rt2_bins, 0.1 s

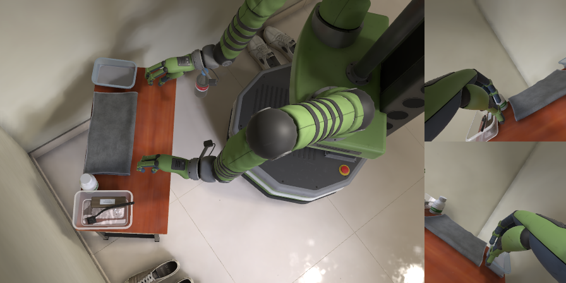R 624 135 647, 55 19 -82, 77 27 58, 25, tips 15 21 147, 23 61 144, 6 61 144. L 582 434 647, 57 7 -82, -81 -8 -58, 25, tips 15 -21 147, 23 -61 143, 6 -61 144. Camera 477 773 1915, -5 -35 -94, -98 -17 12

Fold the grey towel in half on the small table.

0 120 126 129 128 128 128 200 128 128 128 128 128 128 128 128 128 120 127 130 127 127 126 201 128 128 128 128 128 128 128 128 128
